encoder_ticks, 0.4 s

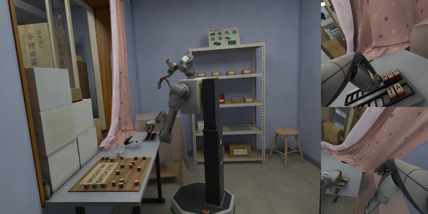R joints 88 90 -42 133 -85 93 -114, 407 -242 483, 0 0 -100, 100 0 0, 104, tips 9 -10 133, 25 112 135, 7 113 135, -11 113 131. L joints 20 2 -62 101 -32 -91 87, 530 -70 65, 31 -14 -94, -91 -34 -25, 7, tips 16 -34 134, 16 -68 135, 7 -48 68, -11 -47 60. Torso joints 732. Base. Camera -474 1725 598, 43 -89 -14, -90 -42 -7
3045,3072,1573,3558,1086,3104,755,104,9,-10,133,25,112,135,7,113,135,-11,113,131,2277,2074,1345,3195,1680,1013,3039,7,16,-34,134,16,-68,135,7,-48,68,-11,-47,60,732,0,0,2048

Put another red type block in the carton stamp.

3045,3072,1573,3558,1086,3104,756,104,9,-10,133,25,112,135,7,113,135,-11,113,131,2272,2079,1341,3184,1678,1032,3046,0,15,-53,128,19,-49,128,7,-48,69,-11,-46,60,732,0,0,2048
